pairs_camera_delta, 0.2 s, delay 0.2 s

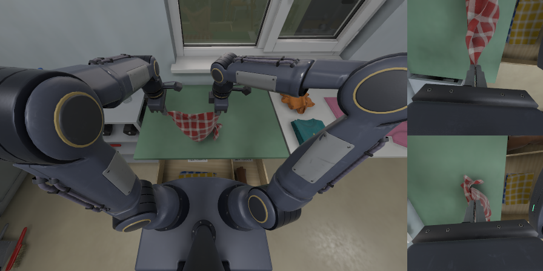R 64 -106 605, 0 41 91, 0 91 -41, 2. L -174 -106 604, 1 41 91, 0 91 -41, 2. Base. Head 0 60. Camera 1480, 0 -50 -87

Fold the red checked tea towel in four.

R: position x=-4 y=-19 z=-36 rotation rx=+4.1 ry=+0.0 rz=+0.0 grip=-1 | L: position x=+6 y=-20 z=-36 rotation rx=+4.2 ry=-0.2 rz=-0.4 grip=-1 | base forward=+0 left=+0 turn_left=+0.0
